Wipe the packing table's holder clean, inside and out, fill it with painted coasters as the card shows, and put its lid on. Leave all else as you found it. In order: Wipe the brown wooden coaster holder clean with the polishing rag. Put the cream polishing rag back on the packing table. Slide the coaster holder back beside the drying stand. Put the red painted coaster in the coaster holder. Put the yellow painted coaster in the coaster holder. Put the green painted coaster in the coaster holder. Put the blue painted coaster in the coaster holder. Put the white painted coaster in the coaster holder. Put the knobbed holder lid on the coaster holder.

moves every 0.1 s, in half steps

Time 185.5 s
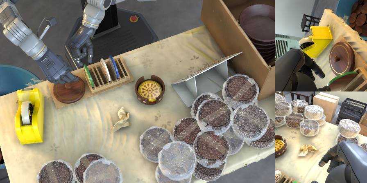C559 R437801447540589523550500413019t515523625i515571626m506543575r490541566l479539559e365791516 L443815470521585451592499539009t515470624i516437626m507456574r490460566l479461559e502809552

hold
L502498502
L500502502
L500518502
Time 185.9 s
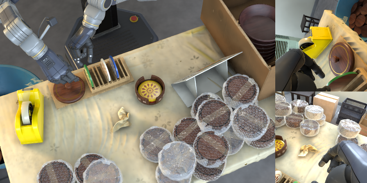C559 R437801447540589523550500413019t515523625i515571626m506543575r490541566l479539559e365791516 L443816470520585451592500538009t515470624i516437626m507456574r490460566l479461559e502809552

L502534502
L502540502
L502534502498500500500
L502518502
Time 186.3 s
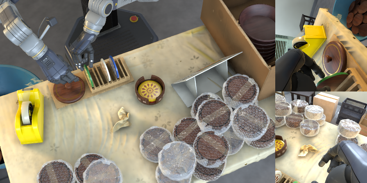C559 R437801447540589523550500413019t515523625i515571626m506543575r490541566l479539559e365791516 L444824470520585451592500538009t515470624i516437626m507456574r490460566l479461559e503813555

L502504502
hold
hold
L500496502t499496500i500505500
Lt499495500i500506500
